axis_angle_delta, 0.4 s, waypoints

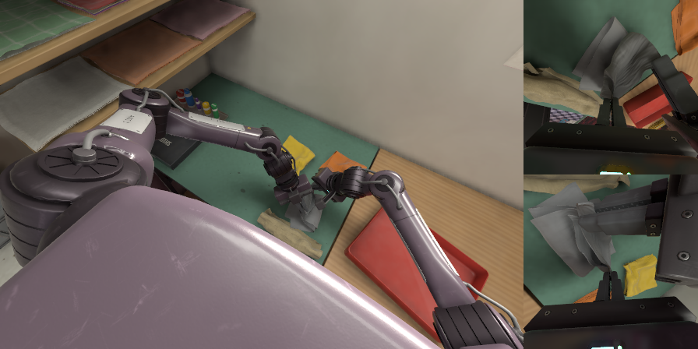R 503 80 93, 20 44 -88, 5 89 46, 2. L 407 73 89, 0 -56 -83, 71 -59 40, 3. Base. Head 35 59. Camera 112 40 762, 41 29 -86, 57 -82 0

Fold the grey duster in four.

right position: 0.1 0.0 0.1; gripper: 0.0
left position: 0.0 -0.2 0.0; rotation: 0.32 -0.37 0.87 0.1; gripper: 0.1
base: 0.0 0.0 0.0
